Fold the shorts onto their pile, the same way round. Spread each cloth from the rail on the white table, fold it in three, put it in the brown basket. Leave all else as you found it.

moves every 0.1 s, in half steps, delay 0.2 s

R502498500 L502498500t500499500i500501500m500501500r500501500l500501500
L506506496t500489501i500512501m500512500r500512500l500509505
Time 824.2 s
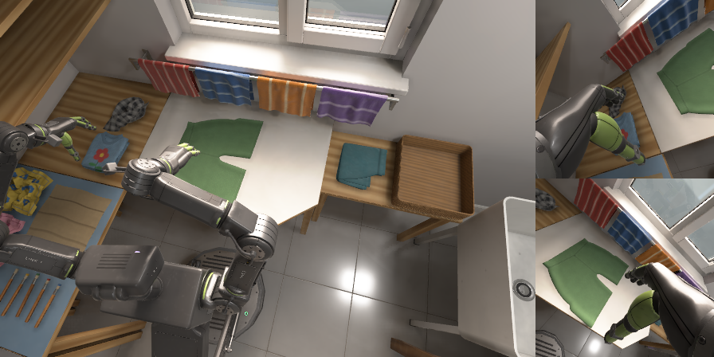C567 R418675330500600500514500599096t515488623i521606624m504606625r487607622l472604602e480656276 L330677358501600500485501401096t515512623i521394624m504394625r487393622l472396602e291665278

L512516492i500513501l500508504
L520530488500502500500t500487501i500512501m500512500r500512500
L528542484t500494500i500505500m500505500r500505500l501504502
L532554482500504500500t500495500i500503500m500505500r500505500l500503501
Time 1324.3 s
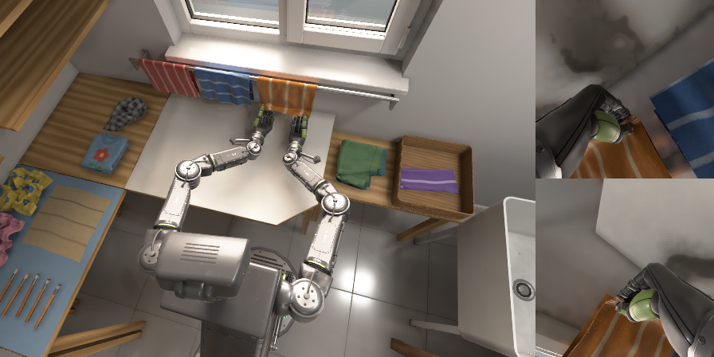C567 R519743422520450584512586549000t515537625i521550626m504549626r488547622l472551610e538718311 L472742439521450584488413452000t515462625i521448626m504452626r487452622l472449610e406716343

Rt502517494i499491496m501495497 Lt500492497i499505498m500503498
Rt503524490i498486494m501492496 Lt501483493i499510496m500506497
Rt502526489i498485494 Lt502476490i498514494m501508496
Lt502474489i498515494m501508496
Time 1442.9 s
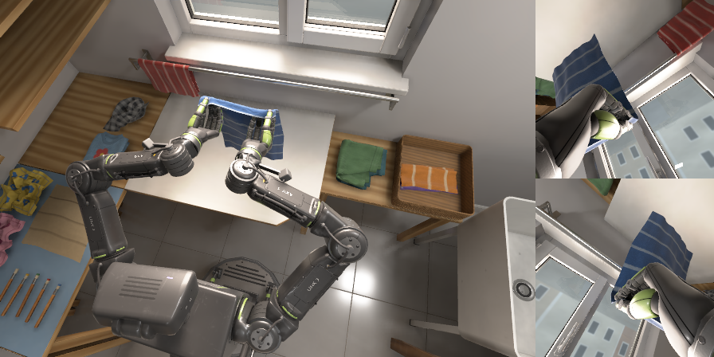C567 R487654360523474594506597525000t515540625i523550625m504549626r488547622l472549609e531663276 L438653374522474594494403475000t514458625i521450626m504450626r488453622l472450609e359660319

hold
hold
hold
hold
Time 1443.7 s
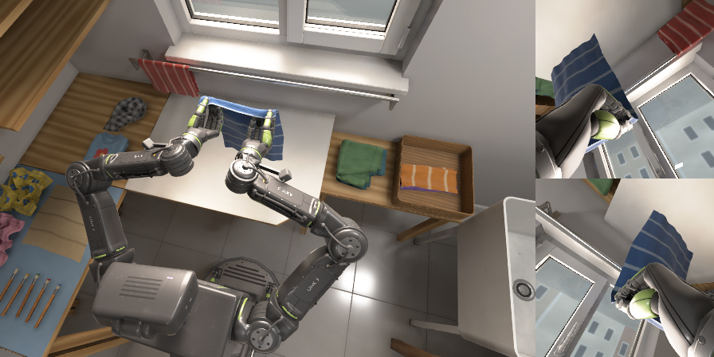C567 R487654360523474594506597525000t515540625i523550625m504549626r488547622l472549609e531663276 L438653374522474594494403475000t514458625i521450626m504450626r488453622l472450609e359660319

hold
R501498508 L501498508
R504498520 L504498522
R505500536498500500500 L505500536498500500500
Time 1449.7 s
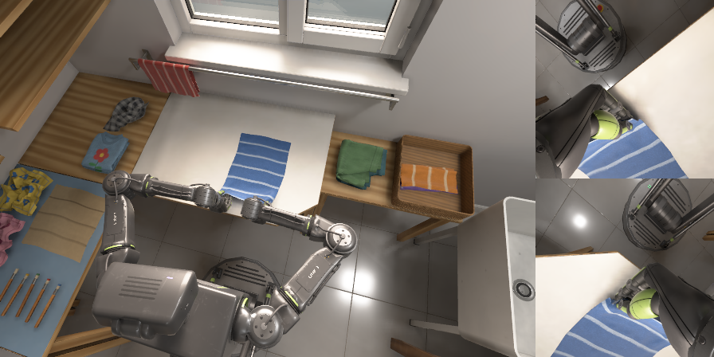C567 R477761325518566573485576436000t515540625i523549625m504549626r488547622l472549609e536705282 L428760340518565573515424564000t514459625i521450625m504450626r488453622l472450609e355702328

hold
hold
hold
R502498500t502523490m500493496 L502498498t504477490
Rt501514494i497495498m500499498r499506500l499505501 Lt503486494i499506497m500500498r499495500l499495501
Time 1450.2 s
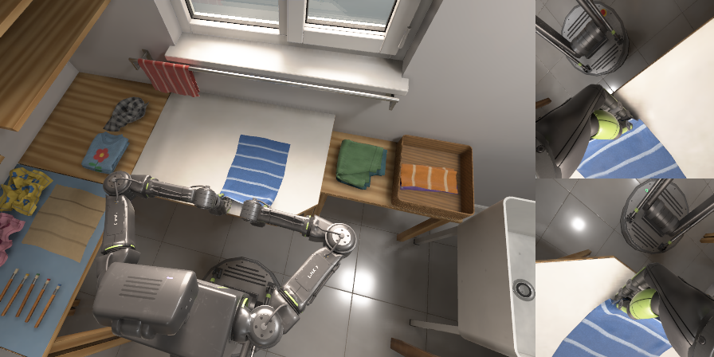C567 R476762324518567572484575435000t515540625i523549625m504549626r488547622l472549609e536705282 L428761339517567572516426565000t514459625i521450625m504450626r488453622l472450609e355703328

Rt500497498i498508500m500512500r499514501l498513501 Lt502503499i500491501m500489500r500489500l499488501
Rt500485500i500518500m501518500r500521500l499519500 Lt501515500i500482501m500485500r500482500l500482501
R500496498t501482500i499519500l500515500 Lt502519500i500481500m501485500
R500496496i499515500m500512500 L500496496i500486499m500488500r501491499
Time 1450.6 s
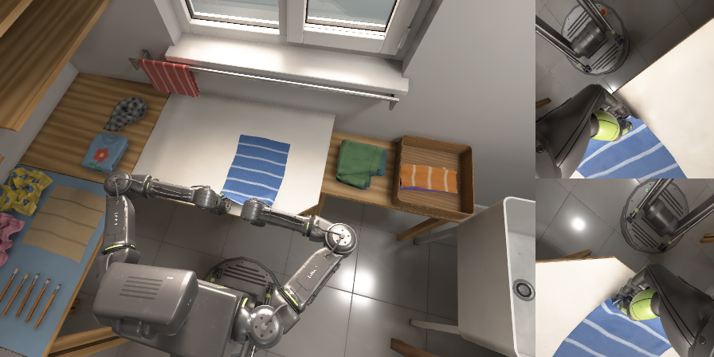C567 R476762324518567572484575435000t514540623i522553626m504555626r487556622l471557610e536705282 L428761339517567572516426565000t514459624i521446626m504445625r487446622l471443610e355703328

R497494494t500494500i499505499m500505499r500504500l501505499 L499494494t500506500i500495499m500494500r500493500l501494499
R497494492i500501500 L497494492
R497496488t500501500i500499500 L497496488i500501500
R497496486 L497496486r500499500
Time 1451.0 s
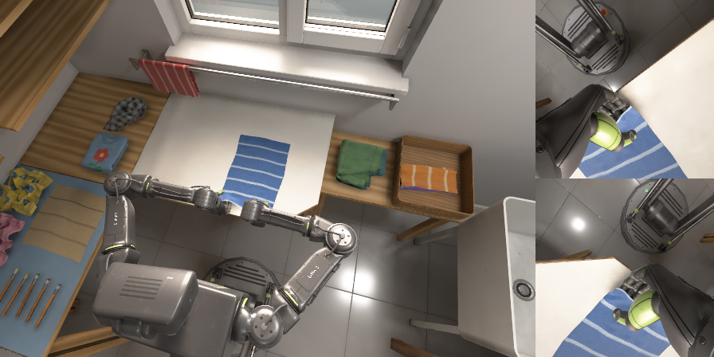C567 R476761323518567572484575435031t515523624i521570625m504569625r487569622l472570609e536705282 L428760338518567572516426565031t515476624i521430625m504431625r488431622l472429609e355703328

R496496482 L496496482
R494496480 L494496478
R494498478 L494498478
R494498476 L494498476
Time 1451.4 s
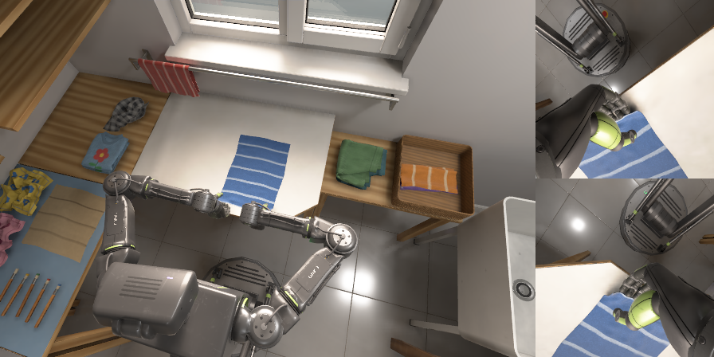C567 R475761320518567572484575435030t515524624i521569625m504569625r487570622l472571609e537705281 L427760334518567572516426565030t515476625i521431625m504431625r488430622l473428609e354703328

R494498476 L494498476502502500500
R494500476502500500500 L494498476504502500500
R494500476504500500500 L494498478504500500500
R496498478504500500500 L496498480504498498500
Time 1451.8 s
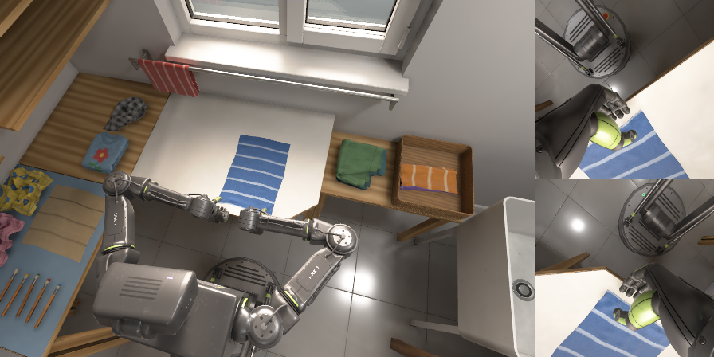C567 R474761315518566573484575436030t515524624i521569625m504569625r487570622l472571609e537705281 L426760330518566573516425564030t515476625i521431625m504431625r488430622l473428609e354703328

R496496484 L496496482
R497496488 L497496486
R497496492
hold
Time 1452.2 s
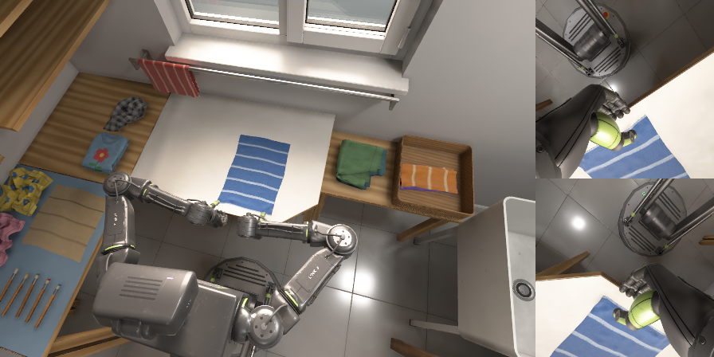C567 R473761312518565574485576437030t515524624i521569625m504569625r487570622l472571609e537705281 L425759326518564574515423562030t515476625i521431625m504431625r488430622l473428609e354703328

hold
R500498496502502498500t500493500i500507500m500507500r500507500l500507500 L500498496500502502500t500506500i500494500m500494500r500494500l500494500
R499496494t500481500i500519500m500519500r500517500l500518500 L497498492t500518500i500482500m500482500r500486500l500483500
R499498492t500476500i500524500m500524500r501519501l500520499 L497498492t500524500i500476500m500476500r500477500l500478498
R499502492m500518500r500517500l501514498 L497502494r500483500l500484497
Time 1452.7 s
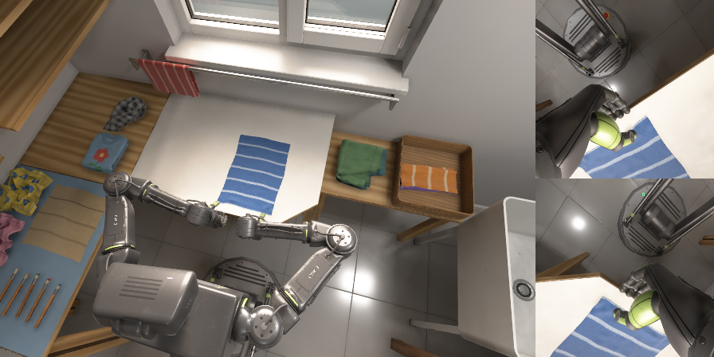C567 R473760311519564574485577438037t515521624i521573625m504573625r487573622l472575609e536705282 L425759326518564574516423562036t515479625i521427625m504427625r488427622l473424609e355703328

R500506496r500511499 L498506496r500489499
R500508498502500500500t500497500l501503499 L500506498502500500500
R502508500r500502499l500501500 L500506500r500498500
R502508500l500501500 L500508500
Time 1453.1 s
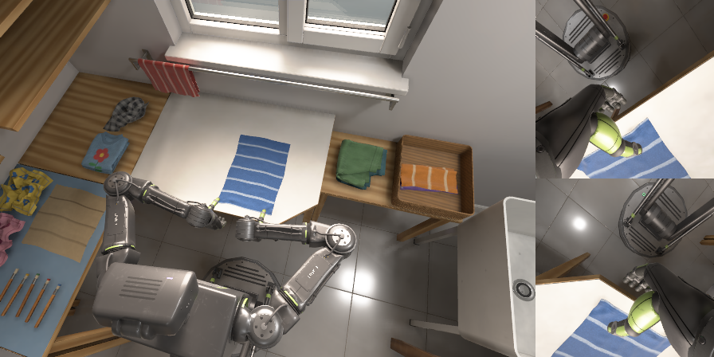C567 R473761311519564575485577438079t515500624i521594625m504594625r487594622l473593607e536706282 L425761325518564574516423562079t515500625i521406625m504406625r487407622l473407608e355704328

R502508500l500501500 L498508500
R500508500502500500500 L498508500
R500508500 L498508500502500500500
R502508500 L500508500
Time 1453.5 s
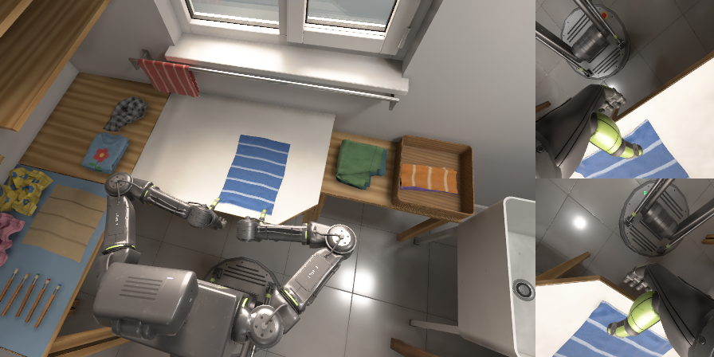C567 R474764311519563575485578439080t515499624i521594625m504594625r487595621l473595607e537708281 L425762325518564575516423562080t515501625i521406625m504406625r487405622l473408608e354705327

R502506502 L500508500
R502506502 L500506502
R502508502502500500500 L500506504
R502508502 L500508504502500498500
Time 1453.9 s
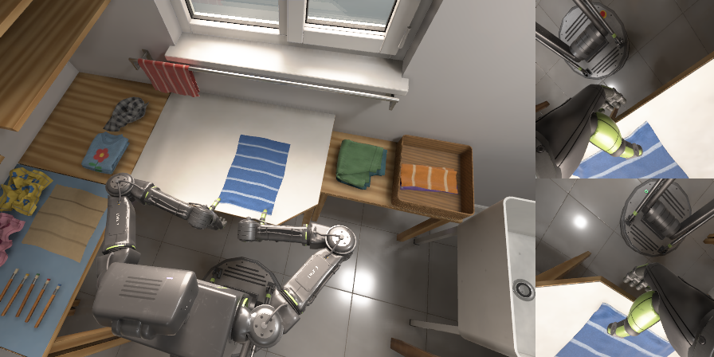C567 R474766311519563575485578439080t515499624i521594625m504594625r487595621l473594607e537709281 L425765326518563575516422561080t515501625i521406625m504406625r487405622l473408608e354706327

R500510502 L500510502
R500512500 L498510500
R502512500 L498512500
R502512500502500500500 L500512500502500500500
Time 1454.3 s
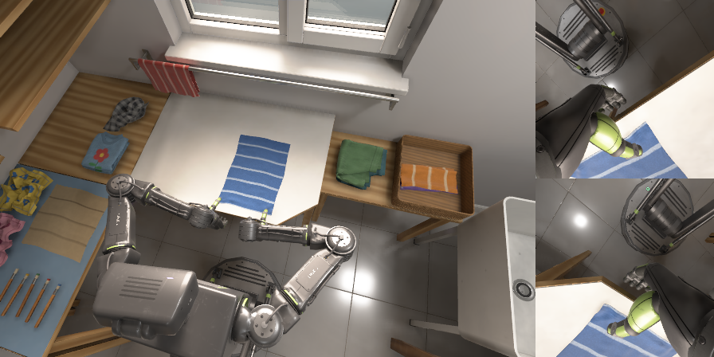C567 R474768312519562576485578440080t515499624i521594625m504594625r487595621l473594607e537710280 L425767327519562576515422560080t515501625i521406625m504406625r487405622l473408608e354707327

R502512500 L500512498
R500512500 L500512500
R502510504 L501512506
R503508510 L501510512
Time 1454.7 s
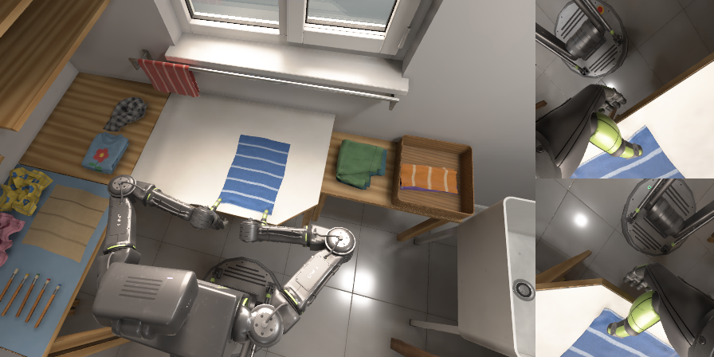C567 R475771312519562576485579440080t515499624i521594625m504594625r487595621l473594607e537712280 L425770327519562576515421560080t515501625i521406625m504406625r487405622l473408608e354710327

R503504514 L503506514
R503502514 L504502516
R503502514502500500500 L504504516
R503504512 L503506512
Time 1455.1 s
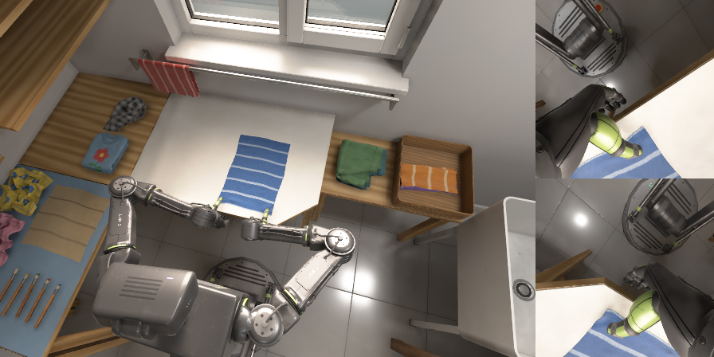C567 R476773315519562576485579440080t515499624i521594625m504594625r487595621l473594607e537712280 L425772330519562576515421560080t515501625i521406625m504406625r487405622l473408608e354710327

R501506508 L503506508
R500506504 L502504504
R500508500 L500508500
R500510498 L500510498
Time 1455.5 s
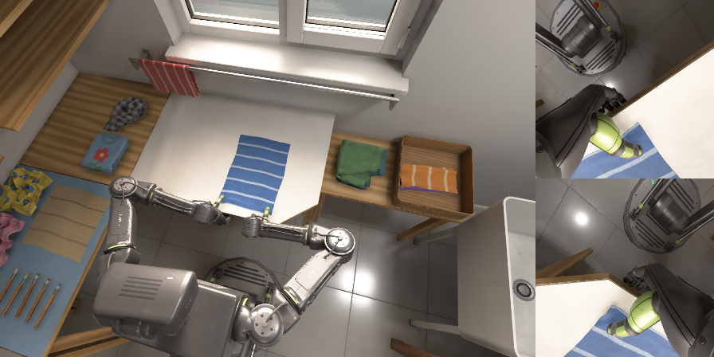C567 R476774318519561577485579441080t515499624i521594625m504594625r487595621l473594607e537713280 L426774333519562576515421560080t515501625i521406625m504406625r487405622l473408608e354711327

R500508498 L500506498
L500504498
R500500498
hold
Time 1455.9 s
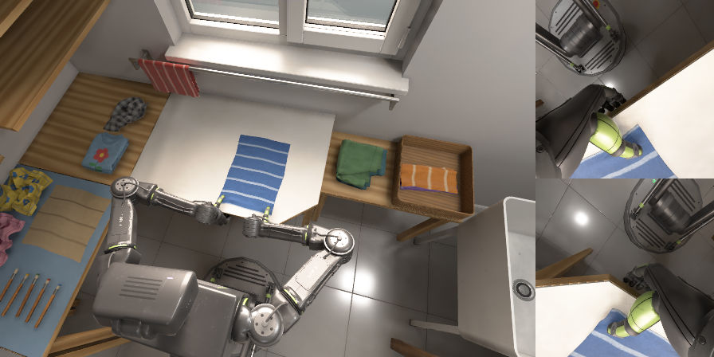C567 R476776318519561577485579441080t515499624i521594625m504594625r487595621l473594607e537714279 L426776333519562576515421560080t515501625i521406625m504406625r487405622l473408608e354712327

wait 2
Lt500499500
hold
R500500498 L498500500
hold
R500502498 L500500498
L500500498
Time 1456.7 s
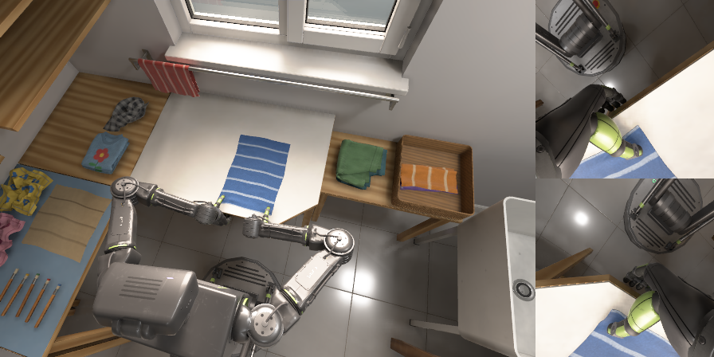C567 R476777318519561577485579441080t515499624i521594625m504594625r487595621l473594607e537714279 L426776333519562576515421560081t515501624i521406625m504406625r487405622l473408608e354712326

Lt500498500
R500500500 L500500498
R498500496t501502501 L500500496
R497500490 L497500490t500497500
R497500486t501503501 L496500484
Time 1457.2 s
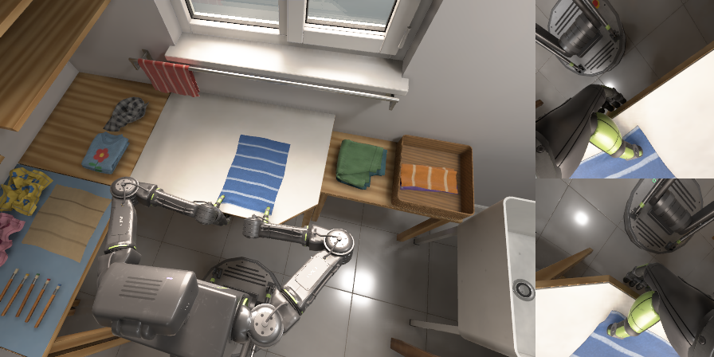C567 R476777318519561577485579441082t515498624i521594625m504594625r487595621l473594607e537714279 L426776333519562576515421560081t515502624i521406625m504406625r487405622l473408608e354712326

R496500484t500504500 L496500484t501496501
R496500484t500505500 L496498484t501495501
R496500484 L494500484
R496502484t500506501 L494500484t500495501
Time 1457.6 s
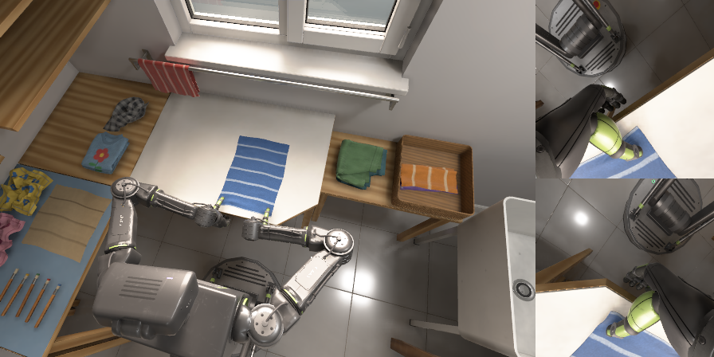C567 R476777315519561577485579441082t515497624i521594625m504594625r487595621l473594607e537715279 L426777330519562577515421560082t515503624i521406625m504406625r487405622l473408608e354713326

R496502484 L496500484
R497500486t500507501 L496500484t500494501
R497500486 L496500484
R496500484t500508501 L496500484
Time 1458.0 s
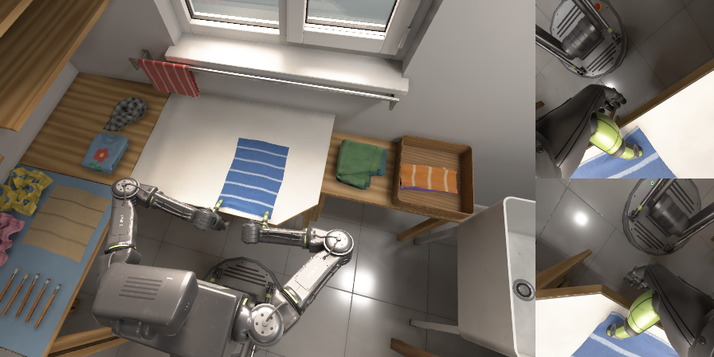C567 R475778312519561577485579441083t515497624i521594625m504594625r487595621l473594607e537716279 L425776327519561577515421560082t515502624i521406625m504406625r487405622l473408608e354714326

R496500482 L496500484t500493501
R496502484t501508501 L494500484
R496502484t501509501 L494500484
R494500484 L496502484
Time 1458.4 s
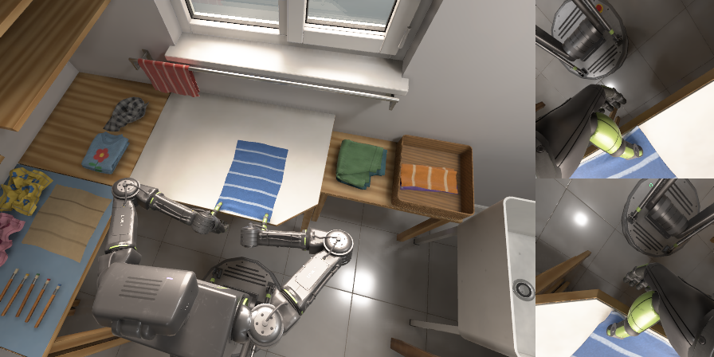C567 R474777309519561577485579441082t515497624i521594625m504594625r487595621l473594607e537716279 L424776324519561577515421559081t515502624i521406625m504406625r487405622l473407608e354714326

R494500484t501510501 L496500484t500493500
R496500484 L496500484
R496502484t500510501 L496500484
R497502488 L497500488t500493501
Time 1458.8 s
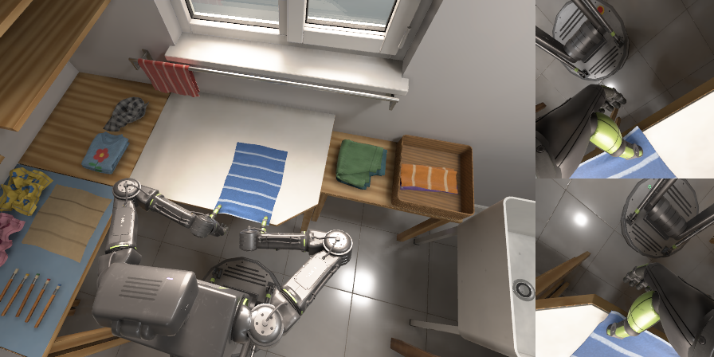C567 R474777306519561577485580441082t515498624i521594625m504594625r487595621l473594607e536717279 L423776321519561577515421559081t515501624i521406625m504406625r487405622l473407608e355715326

Rt500510501 L497500494
R500502496t500511501 Lt500493501
hold
Lt501492501
